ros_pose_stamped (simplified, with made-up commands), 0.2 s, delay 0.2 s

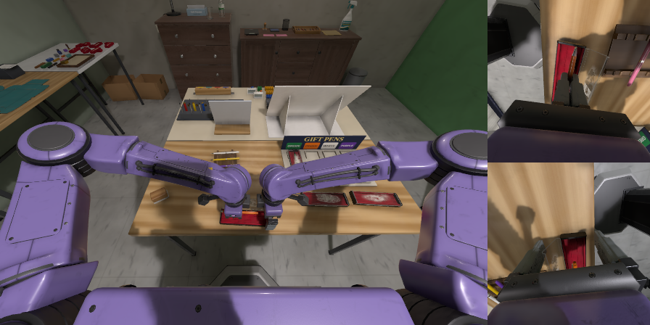R 346 -86 48, 0 0 -100, -100 -2 0, 94. L 345 27 60, 5 0 -100, 100 -6 5, 7. Base. Head 0 52. Camera 126 0 613, 62 0 -78, 0 -100 0
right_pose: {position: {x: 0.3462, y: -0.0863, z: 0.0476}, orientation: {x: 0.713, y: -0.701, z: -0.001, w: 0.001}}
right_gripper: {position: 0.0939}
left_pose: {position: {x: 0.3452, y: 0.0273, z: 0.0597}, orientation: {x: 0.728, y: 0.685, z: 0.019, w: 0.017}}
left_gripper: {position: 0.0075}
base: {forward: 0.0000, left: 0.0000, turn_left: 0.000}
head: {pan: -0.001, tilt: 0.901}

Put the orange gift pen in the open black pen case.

right_pose: {position: {x: 0.3461, y: -0.0863, z: 0.0480}, orientation: {x: 0.713, y: -0.701, z: -0.001, w: 0.001}}
left_pose: {position: {x: 0.3439, y: 0.0161, z: 0.0256}, orientation: {x: 0.728, y: 0.684, z: 0.037, w: 0.038}}
left_gripper: {position: 0.0000}
